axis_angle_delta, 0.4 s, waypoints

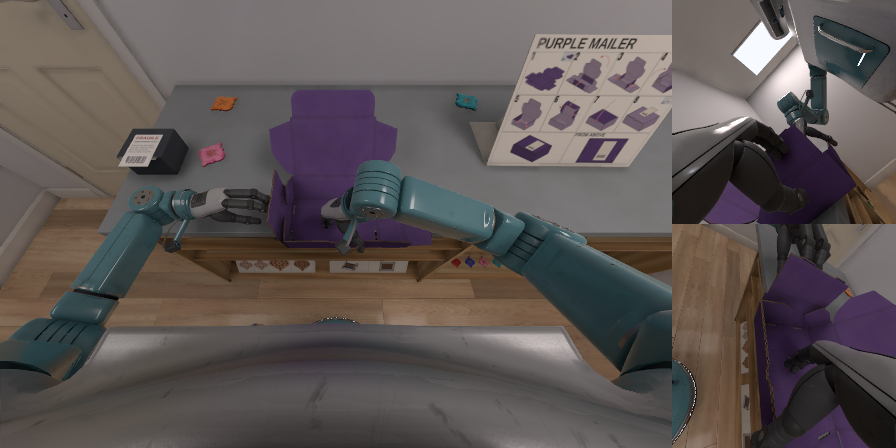R 371 -18 794, -19 -20 -96, 68 68 -27, 96, tips 16 -8 123, 21 106 124, 4 106 126. L 402 168 842, 4 -82 -57, -2 57 -82, 56, tips 15 -11 124, 21 -83 125, 4 -83 126. Base. Head 0 63. Camera 154 -1 1281, 45 0 -89, 0 -100 0

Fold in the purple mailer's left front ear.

right position: -0.3 -0.1 -1.0; rotation: -0.53 0.84 0.13 3.0; thumb: -0.1 0.1 0.1; index: 0.0 0.0 0.0; middle: 0.2 1.4 -0.3
left position: -2.5 6.7 -2.3; rotation: -0.12 0.00 0.99 14.7; gripper: 5.7; thumb: 0.0 0.0 0.0; index: 0.1 0.0 0.1; middle: 0.0 0.0 0.0
base: 0.0 0.0 0.0
